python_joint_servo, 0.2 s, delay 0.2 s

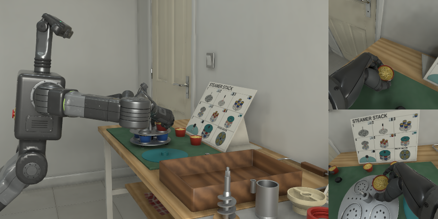R joints 91 47 -89 118 40 -53 117, 537 -54 103, 17 67 -72, 97 -25 0, 44, tips 15 6 125, 14 86 126, 6 45 69, -10 41 60, -22 40 54. L joints 53 50 -42 91 34 -54 94, 667 311 42, 48 -50 -72, -72 -69 0, 32, tips 15 -14 125, 15 -80 125, 6 -43 70, -10 -40 62, -21 -39 56. Torso joints 212. Base. Camera -44 -1500 443, 37 91 -17, 93 -38 0
right.servo_j([1.590, 0.822, -1.555, 2.064, 0.703, -0.918, 2.045])
right.gripper.move(0.044)
right.move_thumb(0.015, 0.006, 0.125)
right.move_index(0.014, 0.086, 0.126)
right.move_middle(0.006, 0.045, 0.069)
right.move_ring(-0.010, 0.041, 0.060)
right.move_little(-0.022, 0.040, 0.054)
left.servo_j([0.926, 0.864, -0.726, 1.593, 0.594, -0.938, 1.633])
left.gripper.move(0.032)
left.move_thumb(0.015, -0.014, 0.125)
left.move_index(0.015, -0.080, 0.125)
left.move_middle(0.006, -0.043, 0.070)
left.move_ring(-0.010, -0.040, 0.062)
left.move_little(-0.021, -0.039, 0.056)
torso.move(0.212)
base.move(0.000, 0.000, 0.000)

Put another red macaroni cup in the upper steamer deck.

right.servo_j([1.634, 0.885, -1.540, 2.113, 0.749, -0.962, 2.054])
right.move_middle(0.006, 0.043, 0.074)
right.move_ring(-0.010, 0.040, 0.065)
right.move_little(-0.021, 0.039, 0.058)
left.servo_j([0.976, 0.883, -0.742, 1.683, 0.652, -1.000, 1.617])
left.gripper.move(0.017)
left.move_thumb(0.015, -0.027, 0.123)
left.move_index(0.016, -0.066, 0.124)
left.move_middle(0.006, -0.043, 0.065)
left.move_ring(-0.010, -0.040, 0.059)
left.move_little(-0.021, -0.040, 0.053)
